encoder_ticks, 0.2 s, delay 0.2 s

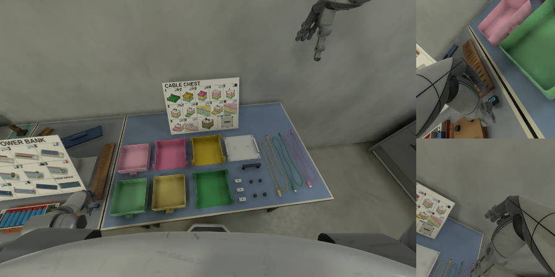R joints 69 72 -36 99 -107 89 -142, 630 -293 554, 0 0 -100, 100 0 0, 104, tips 9 -10 133, 25 112 135, 6 113 135, -11 113 131. L joints -37 23 10 116 23 -46 -2, 273 524 28, -1 11 -99, -99 -12 0, 9, tips 17 -33 122, 18 -69 124, 7 -47 80, -11 -44 71. Torso joints 877. Base. Camera 125 1 785, 57 1 -82, 1 -100 0
2835,2867,1643,3174,829,3056,436,104,9,-10,133,25,112,135,6,113,135,-11,113,131,1631,2311,2162,3373,2306,1527,2031,9,17,-33,122,18,-69,124,7,-47,80,-11,-44,71,877,0,0,2048

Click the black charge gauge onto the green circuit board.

2835,2867,1643,3174,829,3056,437,104,9,-10,133,25,112,135,7,113,135,-11,113,131,1640,2301,2154,3341,2300,1551,2020,9,17,-33,122,18,-69,124,7,-47,80,-11,-44,71,877,0,0,2048
